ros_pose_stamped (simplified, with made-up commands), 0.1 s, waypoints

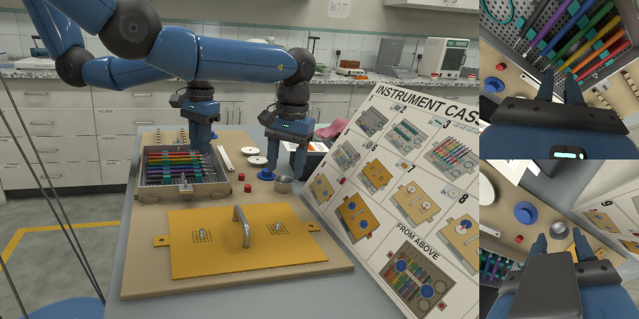R 662 -111 67, 0 0 -100, 71 -71 0, 54. L 489 50 67, 0 0 -100, -58 81 0, 24. Base. Camera 395 -731 355, 23 90 -38, 97 -23 6
right_pose: {position: {x: 0.6624, y: -0.1110, z: 0.0669}, orientation: {x: 0.924, y: 0.383, z: 0.002, w: 0.001}}
right_gripper: {position: 0.0536}
left_pose: {position: {x: 0.4885, y: 0.0497, z: 0.0674}, orientation: {x: 0.305, y: -0.952, z: 0.001, w: 0.000}}
left_gripper: {position: 0.0236}
base: {forward: 0.0000, left: 0.0000, turn_left: 0.000}

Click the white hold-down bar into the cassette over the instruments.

right_pose: {position: {x: 0.6626, y: -0.1106, z: 0.0672}, orientation: {x: 0.924, y: 0.383, z: 0.002, w: 0.001}}
left_pose: {position: {x: 0.5067, y: 0.0589, z: 0.0694}, orientation: {x: 0.411, y: -0.912, z: 0.001, w: 0.001}}
base: {forward: 0.0007, left: -0.0002, turn_left: 0.000}
